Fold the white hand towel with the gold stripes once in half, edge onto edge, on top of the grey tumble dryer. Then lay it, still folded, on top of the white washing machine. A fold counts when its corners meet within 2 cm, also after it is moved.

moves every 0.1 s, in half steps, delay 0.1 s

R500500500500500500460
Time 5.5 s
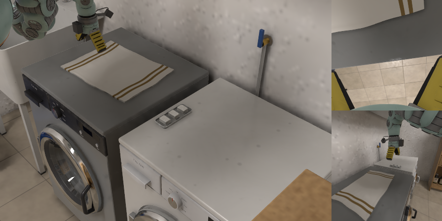C538 R425682582500600500570500429087e386637573

R508516497500500500460
R518540494500498500460e521540489
R529566488500496500500e531562478
R538584484500496500460e536560475
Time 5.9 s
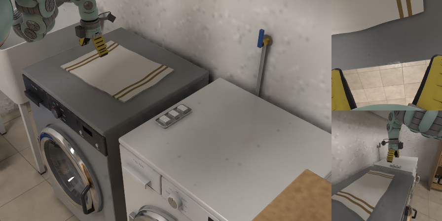C538 R428688582500600500571500430078e388640572

R545590483501496502461e542560476
R552590483503494500500e549558478
R553586480503494500500
R553578484504494499500
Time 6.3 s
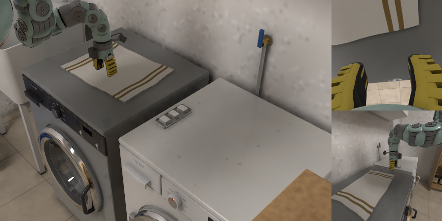C538 R438708578500600499574500433046e398653567

R546566485503494498500
R540552487e537524492
R527534492e526514498
R513512497502498499500
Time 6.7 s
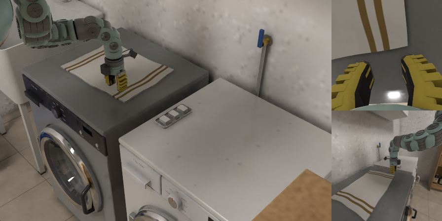C538 R447721574499600499576500435037e407661565

R504500499
hold
R501500502
R508514507
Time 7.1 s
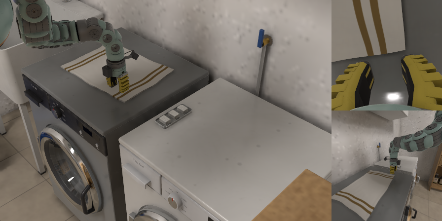C538 R448722574500600500576500435037e409662565

R518538514
R522546516502500499500
R519538511
R510524507
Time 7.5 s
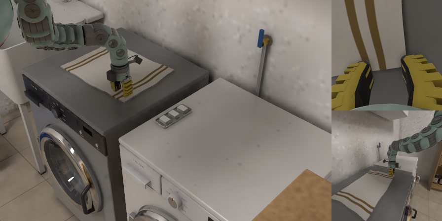C538 R452729576500600500576500435037e413665564

hold
hold
R500500500
hold
R500504500
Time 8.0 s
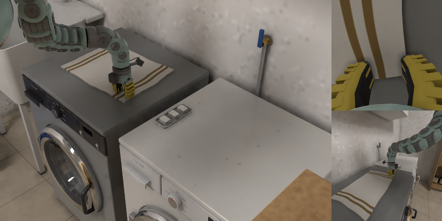C538 R453732577500600500576500435037e415666564

R500508500
R500510500
R500510500
R498510501
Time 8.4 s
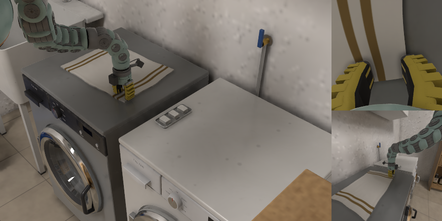C538 R453733577500600500576500435037e416667563

R498512501
R501512502
R500512500500500500497
R499500498
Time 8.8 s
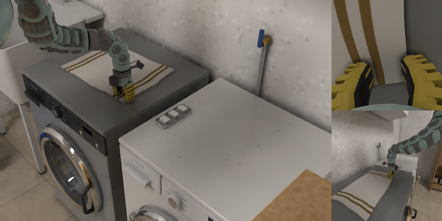C538 R453735577500600500576500435036e416668563

hold
hold
hold
hold
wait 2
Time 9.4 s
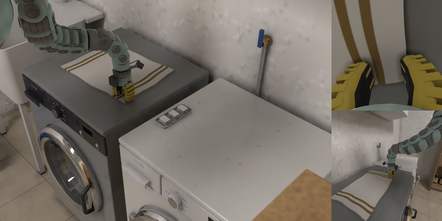C538 R453735577500600500576500435035e416668563

R500502500
R500504500
hold
R498504501500500500490
R495504504500500500490
R494504505500500500490
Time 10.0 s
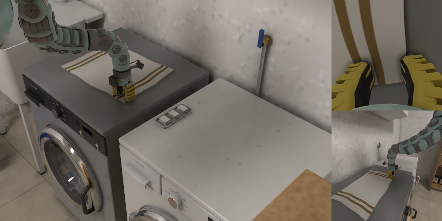C538 R453735577500600500576500435035e416668563

R491504505
R491504505
R492504503500500500490
R492504503500500500490
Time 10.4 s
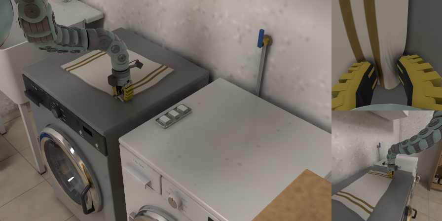C538 R452735578501600500576499435027e415668563

R491504505501500502490
R489504506501500502490
R489504506500500500490
R492504503498500501490
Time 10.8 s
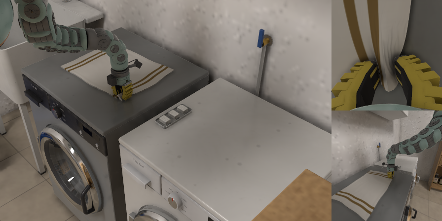C538 R451735579501600501576500435019e414668563

R494506502498500501490
R497506500500500500491
R498504497500500500494
R499504496500500500494
